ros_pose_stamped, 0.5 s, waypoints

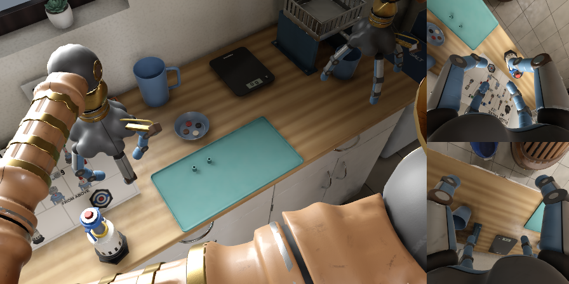R 424 -422 217, 0 0 -100, 64 77 0, 195, tips 0 -110 179, 109 0 179, 0 109 179, -109 0 179. L 625 297 339, 0 0 -100, -98 19 0, 70, tips 0 45 178, 44 0 179, 0 -45 179, -45 0 178. Camera 131 458 1050, 43 -39 -81, -72 -69 -5
right_pose: {position: {x: 0.4244, y: -0.4220, z: 0.2166}, orientation: {x: -0.341, y: -0.940, z: -0.002, w: 0.001}}
right_gripper: {position: 0.1954}
right_thumb: {thumb_x: 0.0000, thumb_y: -0.1096, thumb_z: 0.1789}
right_index: {index_x: 0.1094, index_y: 0.0000, index_z: 0.1790}
right_middle: {middle_x: 0.0000, middle_y: 0.1094, middle_z: 0.1790}
right_ring: {ring_x: -0.1094, ring_y: 0.0000, ring_z: 0.1790}
left_pose: {position: {x: 0.6246, y: 0.2974, z: 0.3391}, orientation: {x: -0.634, y: 0.773, z: 0.000, w: 0.001}}
left_gripper: {position: 0.0698}
left_thumb: {thumb_x: 0.0000, thumb_y: 0.0447, thumb_z: 0.1785}
left_index: {index_x: 0.0443, index_y: 0.0002, index_z: 0.1787}
left_middle: {middle_x: -0.0001, middle_y: -0.0448, middle_z: 0.1788}
left_ring: {ring_x: -0.0447, ring_y: 0.0002, ring_z: 0.1784}

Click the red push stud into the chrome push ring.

right_pose: {position: {x: 0.4243, y: -0.4215, z: 0.2167}, orientation: {x: -0.336, y: -0.942, z: -0.003, w: 0.001}}
left_pose: {position: {x: 0.6213, y: 0.2781, z: 0.3413}, orientation: {x: -0.629, y: 0.778, z: 0.000, w: 0.001}}
left_gripper: {position: 0.0700}
left_thumb: {thumb_x: 0.0000, thumb_y: 0.0448, thumb_z: 0.1785}
left_index: {index_x: 0.0447, index_y: 0.0003, index_z: 0.1785}
left_middle: {middle_x: -0.0001, middle_y: -0.0444, middle_z: 0.1787}
left_ring: {ring_x: -0.0445, ring_y: 0.0003, ring_z: 0.1782}
